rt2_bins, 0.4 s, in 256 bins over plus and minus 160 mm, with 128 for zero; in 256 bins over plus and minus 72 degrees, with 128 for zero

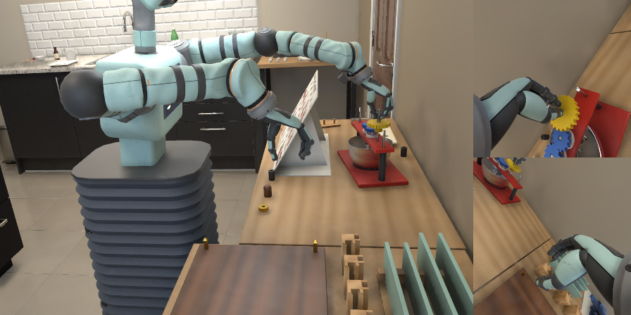R 450 -369 252, 0 0 -100, 98 20 0, 46, tips 12 10 105, 20 68 106, 5 69 105. L 704 62 204, 0 0 -100, -97 26 0, 4, tips 13 -30 105, 19 -45 105, 5 -48 105. Base. Camera 488 -1271 605, -15 92 -36, 99 14 -7

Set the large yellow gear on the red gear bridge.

0 128 128 128 128 128 128 108 128 128 128 128 128 128 128 128 128 127 128 119 126 127 132 255 128 128 128 128 128 128 128 128 128 128 128 128
